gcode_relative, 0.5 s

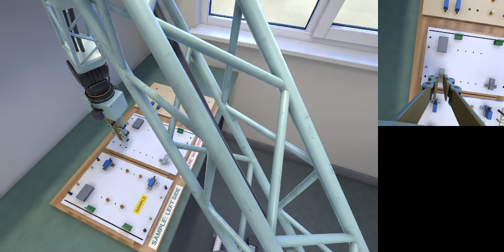R 381 691 101, 2 0 -100, 0 -100 0, 15. Camera 50 239 750, 59 24 -78, 38 -93 0

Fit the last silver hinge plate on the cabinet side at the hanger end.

G91 G1 X-14.1 Y4.6 Z-16.5 A0.0 B0.0 C0.0 S0.0
